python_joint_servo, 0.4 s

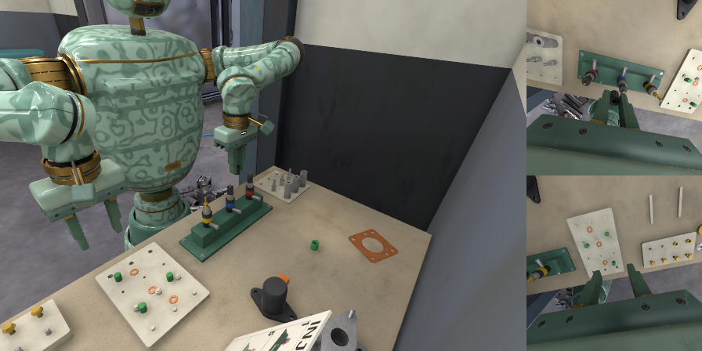R joints 114 67 -103 117 -118 108 -166, 429 -320 207, 0 0 -100, 1 -100 0, 45. L joints 113 17 -103 105 130 -95 114, 423 28 195, -1 1 -100, 0 -100 -1, 17. Torso joints 307. Base. Camera 843 -406 543, -52 68 -52, 77 63 6
right.servo_j([1.991, 1.167, -1.799, 2.035, -2.064, 1.878, -2.892])
right.gripper.move(0.045)
left.servo_j([1.967, 0.299, -1.792, 1.833, 2.268, -1.651, 1.984])
left.gripper.move(0.017)
torso.move(0.307)
base.move(0.000, 0.000, 0.000)

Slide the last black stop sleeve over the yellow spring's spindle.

right.servo_j([1.997, 1.167, -1.796, 2.037, -2.062, 1.884, -2.894])
left.servo_j([1.926, 0.014, -1.768, 1.593, 2.273, -1.646, 2.032])
left.gripper.move(0.000)
torso.move(0.305)
